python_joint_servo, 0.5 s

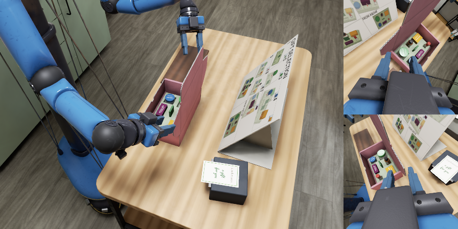R joints 24 15 88 56 -99 -81, 554 -231 212, 31 76 -58, 93 -37 0, 36. L joints 9 3 108 43 -91 -53, 517 128 212, 34 -64 -69, -82 -56 12, 47. Torso joints 845. Base. Camera 776 -691 880, -25 58 -77, 93 37 -2
right.servo_j([0.426, 0.258, 1.532, 0.975, -1.732, -1.416])
right.gripper.move(0.036)
left.servo_j([0.151, 0.050, 1.880, 0.754, -1.588, -0.917])
left.gripper.move(0.047)
torso.move(0.845)
base.move(0.000, 0.000, 0.000)

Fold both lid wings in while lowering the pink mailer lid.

right.servo_j([0.418, 0.256, 1.527, 0.974, -1.721, -1.417])
left.servo_j([0.249, 0.172, 1.641, 0.945, -1.596, -1.289])
